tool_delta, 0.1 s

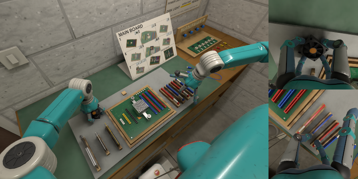R 242 562 431, -26 96 11, 77 13 62, 13, tips 0 -14 123, 95 0 110, 0 13 123, -90 0 114. L -220 630 336, 1 100 -1, 0 1 100, 59, tips 0 36 123, 37 0 123, 0 -37 123, -37 0 123. Base. Camera 1521, -1 79 61, 100 2 0

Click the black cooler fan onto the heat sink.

R500500500500500500501t500500500i502500498m500500500r496500496 L501500500500500500482t500494499i492500499m500509498r508500499 B500500500
